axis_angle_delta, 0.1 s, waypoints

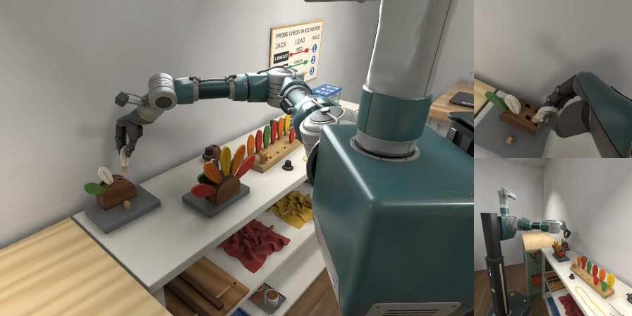R 541 -484 179, 21 18 -96, 74 -68 3, 3, tips 15 35 124, 24 53 125, 6 54 125, -10 43 56, -22 41 51. Base. Camera 244 363 619, -2 -88 -48, -100 2 0

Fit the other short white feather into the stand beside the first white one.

position: 0.8 0.3 -0.3; rotation: -0.77 -0.64 0.07 0.5; gripper: 0.0; thumb: 0.1 1.2 -0.4; index: -0.1 -0.6 -0.2; middle: 0.0 -0.6 -0.3; ring: 0.0 0.0 0.0; little: 0.0 0.0 0.0
base: 0.0 0.0 0.0
